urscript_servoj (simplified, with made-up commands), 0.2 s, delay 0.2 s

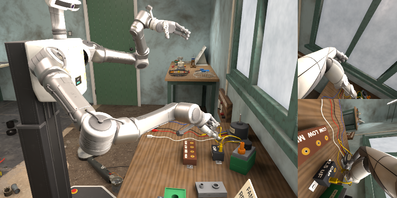R joints 42 49 -48 96 56 -33 -48, 774 -211 92, 71 -5 -71, 12 99 6, 0, tips 17 40 133, 18 61 135, 7 48 67, -11 47 60. L joints 61 46 -22 134 41 -92 119, 626 103 513, 41 -77 -49, -89 -46 -3, 104, tips 9 10 133, 25 -112 135, 7 -113 135, -11 -113 131. Torso joints 729. Base. Camera 508 -1086 547, -3 95 -30, 100 3 -2
right: servoj([0.7257, 0.8508, -0.8323, 1.6695, 0.9741, -0.5691, -0.8418])
right: rq_move(255)
right: set_thumb([0.017, 0.040, 0.133])
right: set_index([0.018, 0.061, 0.135])
right: set_middle([0.007, 0.048, 0.067])
right: set_ring([-0.011, 0.047, 0.060])
left: servoj([1.0563, 0.7951, -0.3859, 2.3347, 0.7205, -1.6081, 2.0852])
left: rq_move(0)
left: set_thumb([0.009, 0.010, 0.133])
left: set_index([0.025, -0.112, 0.135])
left: set_middle([0.007, -0.113, 0.135])
left: set_ring([-0.011, -0.113, 0.131])
set_torso([0.729])
set_base([0.000, 0.000, 0.0000])

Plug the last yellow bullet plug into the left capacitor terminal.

right: servoj([0.7239, 0.8461, -0.8341, 1.6629, 0.9718, -0.5644, -0.8444])
right: set_thumb([0.020, 0.056, 0.127])
right: set_index([0.020, 0.044, 0.128])
right: set_middle([0.007, 0.049, 0.067])
right: set_ring([-0.011, 0.046, 0.060])
